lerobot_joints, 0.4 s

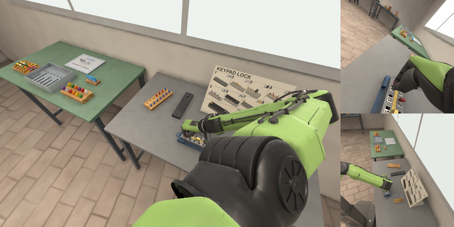R joints -51 72 108 -10 62, 313 -397 66, 9 1 -100, 97 21 9, 0, tips 15 39 125, 17 53 126, 6 44 65, -10 42 57. Torso joints 852. Base. Head -46 52. Camera 103 -54 751, 43 -45 -78, -72 -70 0
{"j1.pos": -51.0, "j2.pos": 72.0, "j3.pos": 108.0, "j4.pos": -9.7, "j5.pos": 62.4, "grip.pos": 0, "thumb_x.pos": 15.3, "thumb_y.pos": 38.9, "thumb_z.pos": 125.2, "index_x.pos": 16.6, "index_y.pos": 53.2, "index_z.pos": 126.1, "middle_x.pos": 6.2, "middle_y.pos": 44.1, "middle_z.pos": 64.9, "ring_x.pos": -9.9, "ring_y.pos": 42.1, "ring_z.pos": 57.0, "t1.pos": 851.9, "forward.pos": 0.0, "left.pos": 0.0, "turn_left.pos": 0.0, "pan.pos": -45.8, "tilt.pos": 51.5}

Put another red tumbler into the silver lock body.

{"j1.pos": -50.9, "j2.pos": 72.0, "j3.pos": 108.0, "j4.pos": -9.7, "j5.pos": 62.4, "grip.pos": 0, "thumb_x.pos": 16.8, "thumb_y.pos": 47.9, "thumb_z.pos": 122.6, "index_x.pos": 18.2, "index_y.pos": 43.8, "index_z.pos": 123.1, "middle_x.pos": 6.2, "middle_y.pos": 44.1, "middle_z.pos": 64.8, "ring_x.pos": -9.9, "ring_y.pos": 41.3, "ring_z.pos": 57.8, "t1.pos": 844.2, "forward.pos": 0.2, "left.pos": 0.0, "turn_left.pos": 0.0, "pan.pos": -45.7, "tilt.pos": 51.5}
